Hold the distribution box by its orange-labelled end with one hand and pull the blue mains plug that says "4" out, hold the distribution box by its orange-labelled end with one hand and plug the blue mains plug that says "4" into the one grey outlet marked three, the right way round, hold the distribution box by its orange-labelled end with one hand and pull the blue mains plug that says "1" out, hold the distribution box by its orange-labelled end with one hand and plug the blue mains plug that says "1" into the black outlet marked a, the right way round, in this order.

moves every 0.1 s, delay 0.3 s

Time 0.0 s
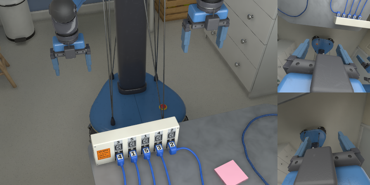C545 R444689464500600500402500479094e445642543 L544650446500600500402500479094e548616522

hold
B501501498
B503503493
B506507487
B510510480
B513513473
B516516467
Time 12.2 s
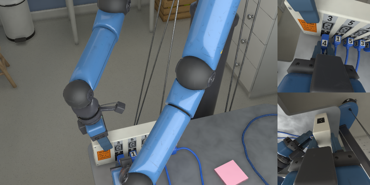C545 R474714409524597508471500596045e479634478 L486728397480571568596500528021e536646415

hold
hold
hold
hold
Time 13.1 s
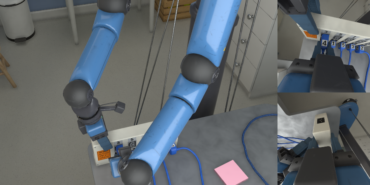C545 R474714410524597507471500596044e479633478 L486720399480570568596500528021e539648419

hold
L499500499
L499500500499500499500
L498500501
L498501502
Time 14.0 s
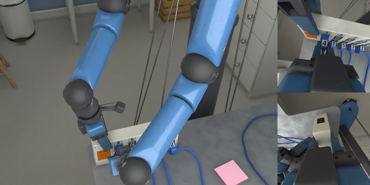C545 R474714410524597507471500596044e479634478 L485720399481572567596500528021e539648420

hold
L499500499
hold
R500512499 L498500502502500501500
R501512497500501500500 L497500505
R501512495499501500500 L496499506
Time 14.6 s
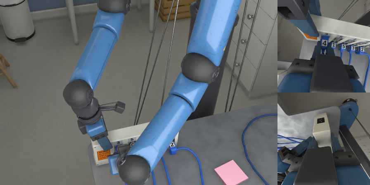C545 R474714409524597507471500596044e479634478 L485720400480572567596500528021e539648421

R502512494498501500500 L496498507503500500500
R502512492497502499500 L496498509
R503512491 L495498511504500501500
R503512489 L495499512504500501500
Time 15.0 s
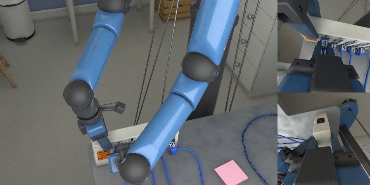C545 R474714409524597508471499596045e479633477 L484720402480572566596500528021e540649422

R503512489496503499500 L495500511
R503512490496503499500 L496501510
hold
R503512493497502499500 L497502505
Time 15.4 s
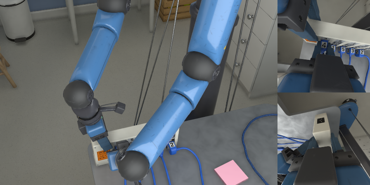C545 R474714409524597508471499596045e479633477 L484719403480571567596500528022e540649423

R502512496498501500500 L498503502503500500500
R501512499499500500500 L499504498501500500500
R500512502500499500500 L500504496
L500504495
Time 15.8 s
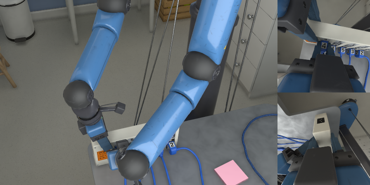C545 R474714409524597508471499596045e479633477 L484719403480571568596500529021e540649423

R500512502
hold
L500504495
hold
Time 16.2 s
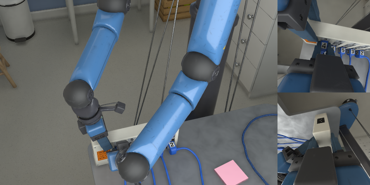C545 R474714409524597507471500596045e479633477 L484719404479569569596500528021e539649422

R501512504 L499503497499500499500
R502512505 L499501498500500500510
R502512505501500500500 L499501498500500500507
hold
hold
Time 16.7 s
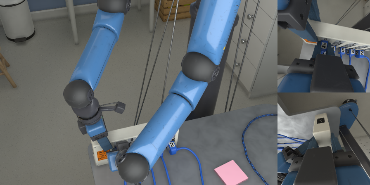C545 R474714409524597507471500596045e479634478 L484719404479569569596500528021e540649422

hold
hold
L500501498
L503503489499500500500
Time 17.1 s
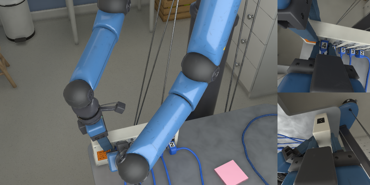C545 R474714409524597507471500596045e479634478 L484719403479569569596500528028e540649422

L505506479498500499500
L505505480
L503502487
L501500493
hold
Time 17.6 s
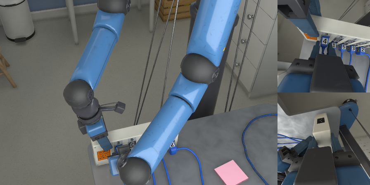C545 R474714409524597507471500596045e479634478 L485721398480571568596500528028e538647418

hold
L500501499500500500472
hold
hold
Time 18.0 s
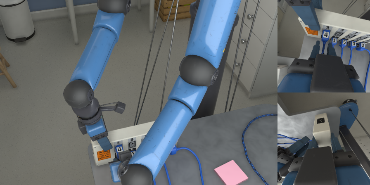C545 R474714409524597507471500596044e479634478 L486721395480571568596500528028e538647417

hold
hold
hold
hold
hold
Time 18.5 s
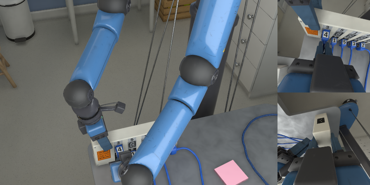C545 R474714409524597507471500596044e479634478 L486721395480571568596500528008e538647417

hold
hold
L499501500
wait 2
R503511502500501500500 L499502503
R503510499499501500500 L499503506
R504508496498502499500 L499504510501500500500
R504507493497502499500 L498505514
R505506491496503499500 L498505516502501500500
R505506490 L498506517
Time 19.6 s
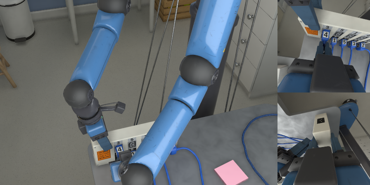C545 R474714409524597507471500596044e479634478 L486721395480572567596500528008e538647418

R505505489 L499506517
R505505488495503499500 L498507518
hold
hold
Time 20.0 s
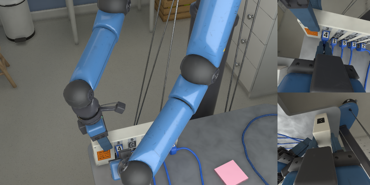C545 R474714409524597507471500596044e479634478 L486721396480572566596501528009e539648419

hold
R504507493497502499500 L499505511502501500500
R503509499498501500500 L499502506501500500500
R502511503500500500500 L499501501500500500500
R502513507501499500500 L499500497
L499500496
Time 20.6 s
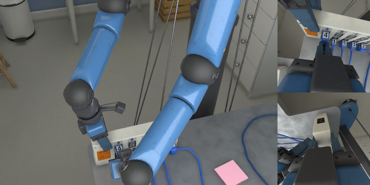C545 R474714409524597507471500596044e480634479 L486721397480572566596501528009e539648419

hold
hold
hold
hold
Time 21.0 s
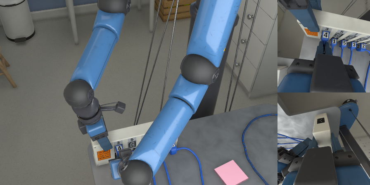C545 R474714409524597507471500596044e480634479 L486721397480572566596501528009e539648419

R502513506 L499500497
R502512505501500500500 L499501499500500500521
hold
hold
hold
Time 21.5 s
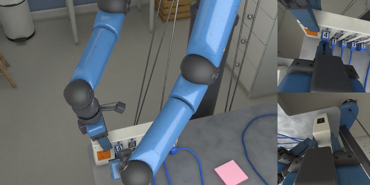C545 R474714409524597507471500596044e480634478 L486721397480572566596501528009e539648419

hold
hold
L499499499
L500493497
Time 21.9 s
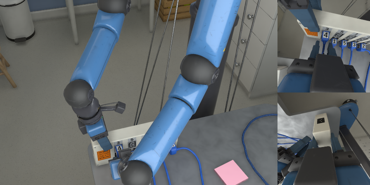C545 R474714409524597507471500596044e480634479 L486721397480572566596501528030e539648419

L502487495
L506482494
L512482496
L519491501
L524502506500500499500
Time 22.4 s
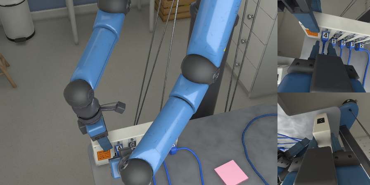C545 R474714409524597507471500596044e480634479 L487716395480572566596501528030e540648420

L518515507497500498500
L508524507494500498500
L502525506494500498500
L500520503496500498500
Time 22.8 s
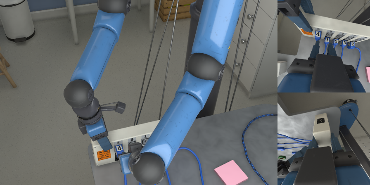C545 R474714409524597507471500596044e480634478 L495714397480573565596501529030e545650426

L499511501498500499500
hold
hold
hold
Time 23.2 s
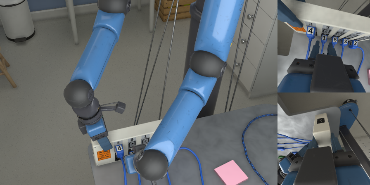C545 R474714409524597507471500596044e480634479 L497723399482578560596500528030e546651428

L499505502
L498510506500500499500
L496514510499500499500
L496517512
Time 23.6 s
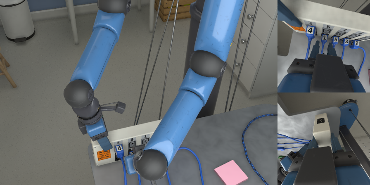C545 R474714409524597507471500596044e480634479 L496724400482579559596500528030e546651429

L497516511
L497511507
L498506503
hold
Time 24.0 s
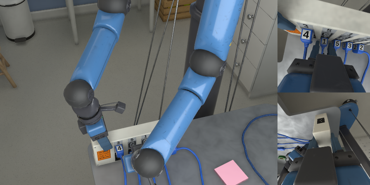C545 R474714409524597507471500596044e480634479 L495731405483579559596500528030e546651430

hold
L499500499500500500470
hold
hold
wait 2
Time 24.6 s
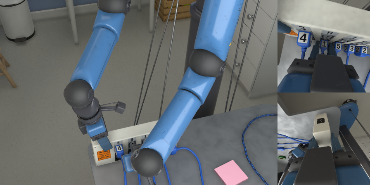C545 R474714409524597507471500596044e480634479 L495732406483579558596500528030e546651430

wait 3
R502513507502499501500 L500500497
R501514509503498501500 L499500495
R501514511504497501500 L499499493
R501515513505496502500 L500499491499500500500
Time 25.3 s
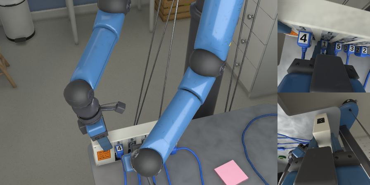C545 R474714409524597507471500596044e480634479 L495732406483579558596500528021e546651430

R500515514506496502500 L500498489
R500516515 L500498487
L500498487
L500498487
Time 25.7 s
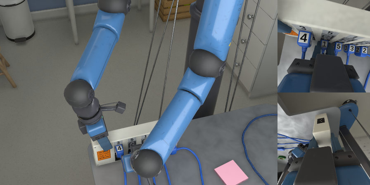C545 R474714409523597507471500596045e480634479 L495732406483579559596500528021e546651429

L500498487
L499498492499500500500
hold
R501516514506496501500 L498499499
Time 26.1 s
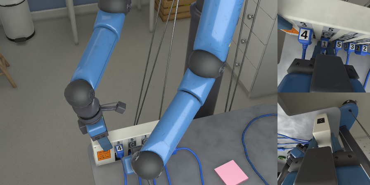C545 R474714409523597507471500596045e480634479 L495732403483579558596500528021e545650428

hold
hold
hold
hold
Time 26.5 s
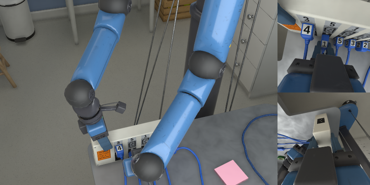C545 R473714409523597507470500595045e480634479 L495732402483580558596500528021e545650428

hold
L499500501
hold
hold
hold
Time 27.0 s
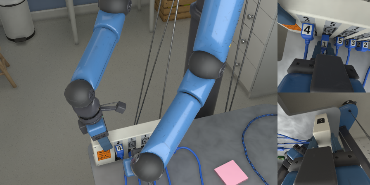C545 R473714409523597507470500595045e480634479 L495732402483580558596500528021e545650428

R501514510504498501500 L501501500500499500500
R502513506501499500500 L502502500501498500500
R502512505501500500500
L499501502
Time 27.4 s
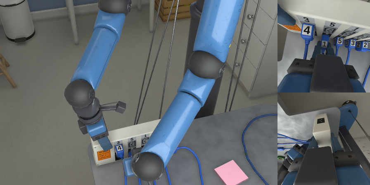C545 R473714410523597507470500595045e480634479 L496732402483580558596500529021e545651428

L498500504
L498500505
L498500503
hold
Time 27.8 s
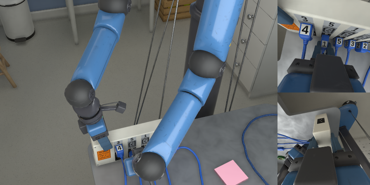C545 R473714409522597507470500595045e480634479 L496732403482580558595500530021e546651429

hold
hold
R502512504500500500500 L498500503
R502511503499501500500 L498501506501500500510
